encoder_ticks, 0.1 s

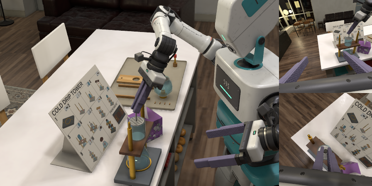R joints 125 22 -97 103 -83 82 75, 484 -35 288, 46 5 -89, 11 -99 0, 12. L joints 13 52 55 135 -76 99 4, 356 318 349, 74 -52 -42, -58 -82 0, 128. Torso joints 392. Base. Camera 707 1114 1055, -17 -84 -52, -97 23 -4
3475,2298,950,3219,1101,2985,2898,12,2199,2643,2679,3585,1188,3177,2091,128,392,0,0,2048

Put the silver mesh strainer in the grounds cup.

3460,2301,938,3240,1079,2969,2917,0,2199,2643,2679,3585,1188,3177,2091,128,392,0,0,2048
